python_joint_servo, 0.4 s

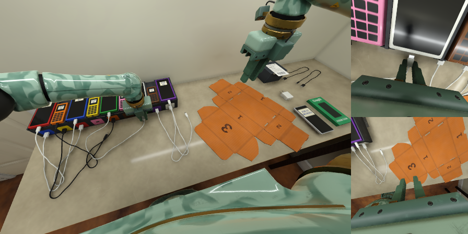R joints 127 71 -95 121 153 -128 97, 408 -327 1033, 0 -1 -100, 1 -100 1, 21. L joints 103 13 -114 85 113 -77 94, 523 42 791, 3 0 -100, -1 -100 0, 15. Torso joints 244. Base. Camera 176 -20 1266, 54 -16 -83, -28 -96 0
right.servo_j([2.222, 1.240, -1.659, 2.115, 2.664, -2.234, 1.691])
right.gripper.move(0.021)
left.servo_j([1.794, 0.221, -1.992, 1.484, 1.975, -1.351, 1.633])
left.gripper.move(0.015)
torso.move(0.244)
base.move(0.000, 0.000, 0.000)

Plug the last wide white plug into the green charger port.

left.servo_j([1.791, 0.219, -1.989, 1.469, 1.979, -1.354, 1.622])
left.gripper.move(0.008)
